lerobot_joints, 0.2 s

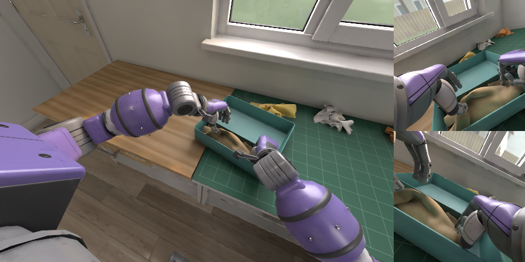R joints 55 23 -57 111 -3 -76 72, 512 -8 34, 22 18 -96, 97 -10 21, 0, tips 21 44 80, 17 48 125, 6 43 75, -10 40 66. L joints 58 48 -42 114 41 -57 39, 530 133 93, 9 -25 -96, -96 24 -16, 41, tips 15 -19 124, 21 -75 125, 4 -74 125, -13 -75 121. Torso joints 430. Base. Head 28 50. Camera 155 36 508, 57 30 -77, 47 -88 0
{"right_j1.pos": 55.0, "right_j2.pos": 23.3, "right_j3.pos": -57.2, "right_j4.pos": 111.2, "right_j5.pos": -3.5, "right_j6.pos": -76.4, "right_j7.pos": 71.6, "right_grip.pos": 0, "right_thumb_x.pos": 21.1, "right_thumb_y.pos": 43.9, "right_thumb_z.pos": 80.3, "right_index_x.pos": 17.1, "right_index_y.pos": 48.0, "right_index_z.pos": 124.6, "right_middle_x.pos": 6.0, "right_middle_y.pos": 43.3, "right_middle_z.pos": 74.5, "right_ring_x.pos": -10.1, "right_ring_y.pos": 39.9, "right_ring_z.pos": 66.1, "left_j1.pos": 58.0, "left_j2.pos": 47.8, "left_j3.pos": -41.7, "left_j4.pos": 114.0, "left_j5.pos": 41.0, "left_j6.pos": -57.3, "left_j7.pos": 39.0, "left_grip.pos": 42, "left_thumb_x.pos": 15.1, "left_thumb_y.pos": -18.7, "left_thumb_z.pos": 124.1, "left_index_x.pos": 21.1, "left_index_y.pos": -74.6, "left_index_z.pos": 125.0, "left_middle_x.pos": 3.9, "left_middle_y.pos": -74.0, "left_middle_z.pos": 125.4, "left_ring_x.pos": -12.5, "left_ring_y.pos": -75.4, "left_ring_z.pos": 121.3, "t1.pos": 430.2, "forward.pos": 0.0, "left.pos": 0.0, "turn_left.pos": 0.0, "pan.pos": 28.0, "tilt.pos": 50.0}

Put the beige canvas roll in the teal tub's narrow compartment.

{"right_j1.pos": 55.0, "right_j2.pos": 23.3, "right_j3.pos": -57.2, "right_j4.pos": 111.2, "right_j5.pos": -3.5, "right_j6.pos": -76.4, "right_j7.pos": 71.6, "right_grip.pos": 0, "right_thumb_x.pos": 21.5, "right_thumb_y.pos": 44.0, "right_thumb_z.pos": 80.9, "right_index_x.pos": 16.4, "right_index_y.pos": 47.7, "right_index_z.pos": 124.5, "right_middle_x.pos": 5.7, "right_middle_y.pos": 42.9, "right_middle_z.pos": 74.6, "right_ring_x.pos": -10.1, "right_ring_y.pos": 39.9, "right_ring_z.pos": 66.0, "left_j1.pos": 59.3, "left_j2.pos": 47.9, "left_j3.pos": -41.5, "left_j4.pos": 114.8, "left_j5.pos": 41.8, "left_j6.pos": -59.5, "left_j7.pos": 39.1, "left_grip.pos": 42, "left_thumb_x.pos": 15.1, "left_thumb_y.pos": -18.2, "left_thumb_z.pos": 124.0, "left_index_x.pos": 20.8, "left_index_y.pos": -74.0, "left_index_z.pos": 125.0, "left_middle_x.pos": 3.9, "left_middle_y.pos": -74.1, "left_middle_z.pos": 125.3, "left_ring_x.pos": -12.3, "left_ring_y.pos": -75.8, "left_ring_z.pos": 121.0, "t1.pos": 430.2, "forward.pos": 0.0, "left.pos": 0.1, "turn_left.pos": 0.0, "pan.pos": 27.8, "tilt.pos": 50.0}
